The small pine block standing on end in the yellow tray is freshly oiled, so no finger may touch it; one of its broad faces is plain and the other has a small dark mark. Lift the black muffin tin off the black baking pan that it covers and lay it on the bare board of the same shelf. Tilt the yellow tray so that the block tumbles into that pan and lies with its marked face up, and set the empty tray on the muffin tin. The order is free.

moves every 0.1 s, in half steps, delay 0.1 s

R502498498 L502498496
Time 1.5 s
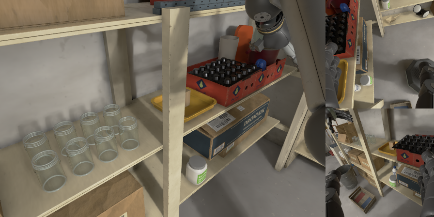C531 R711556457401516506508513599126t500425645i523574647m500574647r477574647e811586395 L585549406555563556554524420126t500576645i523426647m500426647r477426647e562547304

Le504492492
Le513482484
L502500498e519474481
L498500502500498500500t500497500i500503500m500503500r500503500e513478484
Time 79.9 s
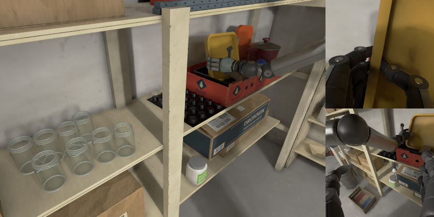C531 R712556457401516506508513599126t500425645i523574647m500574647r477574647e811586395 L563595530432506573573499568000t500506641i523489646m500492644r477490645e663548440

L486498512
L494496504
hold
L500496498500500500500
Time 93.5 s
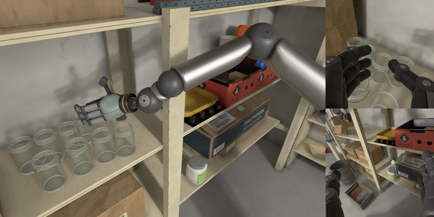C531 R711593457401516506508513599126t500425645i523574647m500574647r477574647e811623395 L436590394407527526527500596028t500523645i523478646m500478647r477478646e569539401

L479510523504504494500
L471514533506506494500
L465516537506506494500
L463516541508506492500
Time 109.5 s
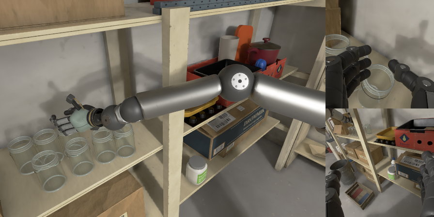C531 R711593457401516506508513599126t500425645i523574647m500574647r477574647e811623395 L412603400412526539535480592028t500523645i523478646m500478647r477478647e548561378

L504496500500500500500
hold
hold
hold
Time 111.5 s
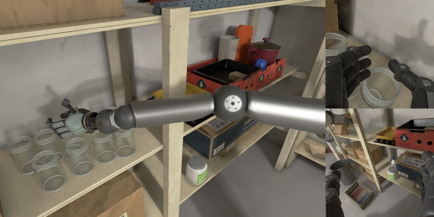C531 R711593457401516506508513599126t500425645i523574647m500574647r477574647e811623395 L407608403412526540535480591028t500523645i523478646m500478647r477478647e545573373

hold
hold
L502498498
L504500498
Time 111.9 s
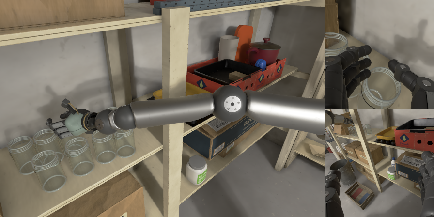C531 R711593457401516506508513599126t500425645i523574647m500574647r477574647e811623395 L407608402412526540535480591028t500523645i523478646m500478647r477478647e545573372

L504504496
L502504496
L504504498
L506504502500502500500
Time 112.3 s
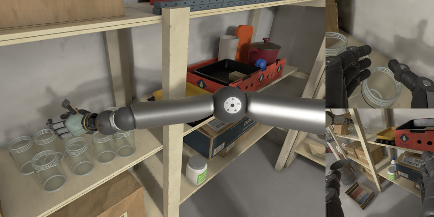C531 R711593457401516506508513599126t500425645i523574647m500574647r477574647e811623395 L407609402412525540536480591028t500523645i523478646m500478647r477478647e545574372

L512504508502506500500
L516504513502508500500r500501499
L519506517500510498500
L523506521500510498500r500505499
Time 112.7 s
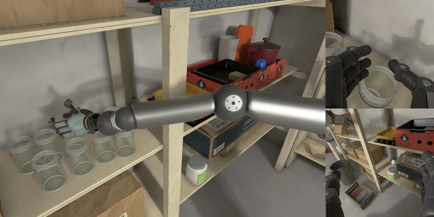C531 R711593457401516506508513599126t500425645i523574647m500574647r477574647e811623395 L409609405413524543540481590028t500523645i523478646m500478647r477474647e545573373

L523506521502510498500
L521504521502510496500r500506499
R500498498 L517504517502510496500r500506499
L514504510502506498500r500507498
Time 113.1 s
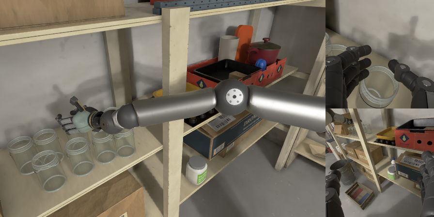C531 R711593457401516506508513599126t500425645i523574647m500574647r477574647e811623395 L413609410417525550546481587028t500523645i523478646m500478647r477476647e546570375

L510504504502504498500
hold
L504502498
hold
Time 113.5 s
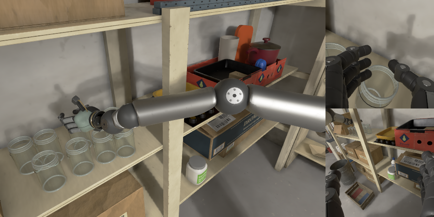C531 R711593457401516506508513599126t500425645i523574647m500574647r477574647e811623395 L414609411418525552548481586028t500523645i523478646m500478647r477481645e546569375

Lr500501500
L504502500r500500501
L508502502502502500500r500499501
L514504508500506498500r500499501
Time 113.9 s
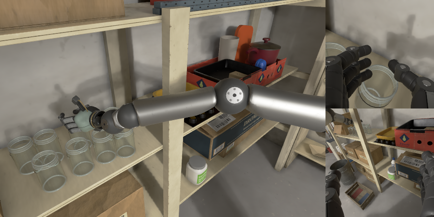C531 R711593457401516506508513599126t500425645i523574647m500574647r477574647e811623395 L414609411418525552548481585028t500523645i523478646m500478647r477481646e546569376

L520504515500508498500r500499501
L521504519502508498500
L525502521502510498500
L525502521502512498500r500501499
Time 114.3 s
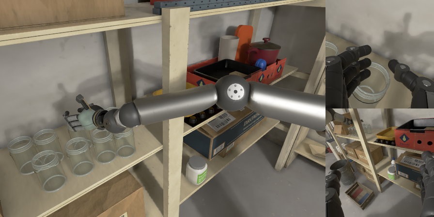C531 R711593457401516506508513599126t500425645i523574647m500574647r477574647e811623395 L418609415421525556553481583028t500523645i523478646m500478647r477478647e546568377

L523504521502510498500
L519502517502508498500
L516502511502506498500
L512502504502504498500
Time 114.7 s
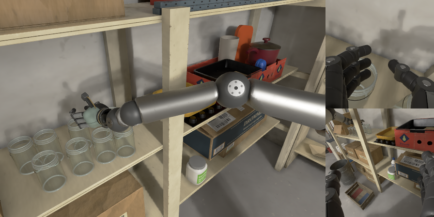C531 R711593457401516506508513599126t500425645i523574647m500574647r477574647e811623395 L422609419426526562558480579028t500523645i523478646m500478647r477478646e547566378

hold
Lr500500501
Lr500500501
L502500498
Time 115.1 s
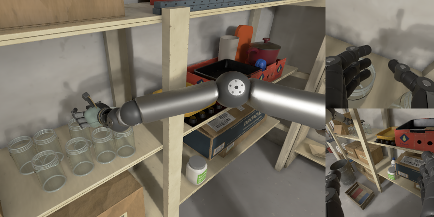C531 R711593457401516506508513599126t500425645i523574647m500574647r477574647e811623395 L423609420426526562559480578028t500523645i523478646m500478647r477478647e547566379

L502496496r500501499
L500490496502500498500
L490486488500494496500
L479484475498486496500
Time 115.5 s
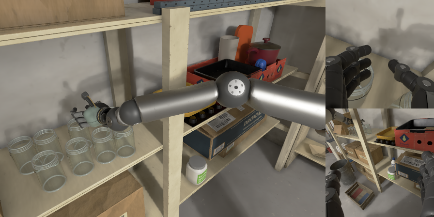C531 R711593457401516506508513599126t500425645i523574647m500574647r477574647e811623395 L422608420426527562559479578028t500523645i523478646m500478647r477478646e547566378

L469486467498480496500
L463492463498474496500
L467500467498476498500
L483506479498486498500
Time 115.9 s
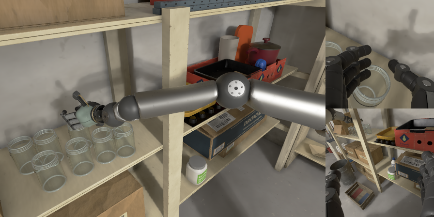C531 R711593457401516506508513599126t500425645i523574647m500574647r477574647e811623395 L415607413419530550545479587028t500523645i523478646m500478647r477478646e547566378

L494508490500494500500
L500506496
L502506496500498500500
Lr500499501
